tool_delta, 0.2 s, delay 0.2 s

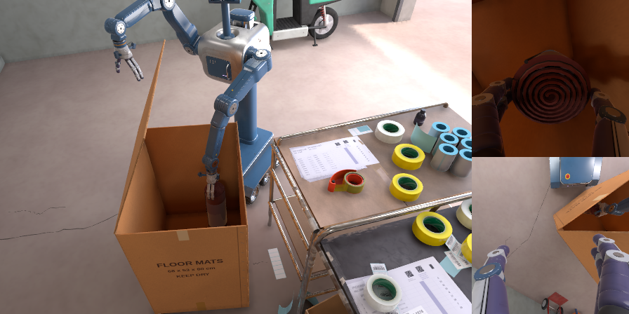R -562 833 1492, 0 100 0, 86 0 -51, 126, tips 0 -75 146, 12 74 147, -12 74 147. L -182 1495 1297, 0 100 0, 22 0 98, 119, tips 0 71 147, 12 -64 148, -12 -65 147. Camera 1915, -2 69 72, 100 4 0

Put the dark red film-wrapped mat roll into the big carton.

R501499500500500500500 L500501504500500500485t500479505i500520502m500523503
